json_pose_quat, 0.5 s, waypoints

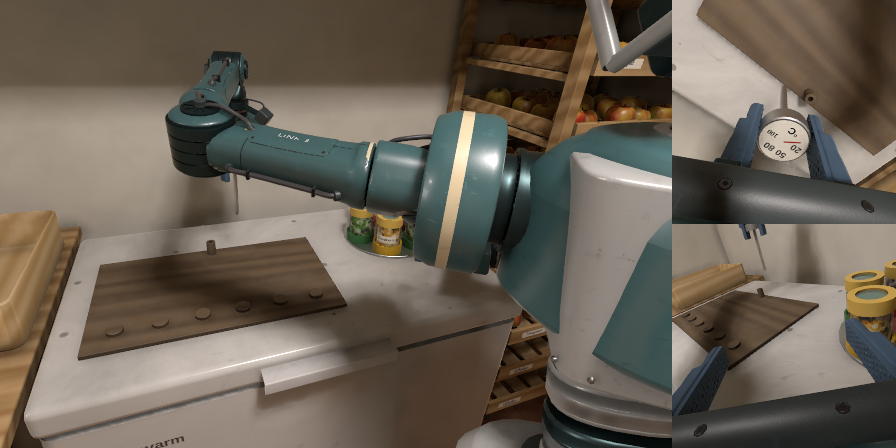R 325 246 112, 8 99 -11, 100 -8 0, 108. L 307 662 200, 0 0 -100, -90 43 0, 38. Base. Camera -413 219 506, 85 25 -45, 31 -95 5
{"right": {"position": [0.325, 0.246, 0.112], "rotation": [0.453, -0.544, -0.506, -0.492], "gripper": 0.108}, "left": {"position": [0.307, 0.662, 0.200], "rotation": [0.002, -0.536, 0.844, 0.001], "gripper": 0.038}, "base": [0.000, 0.000, 0.000]}

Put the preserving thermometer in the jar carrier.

{"left": {"position": [0.424, 0.503, 0.211], "rotation": [0.002, -0.536, 0.844, -0.001], "gripper": 0.001}}
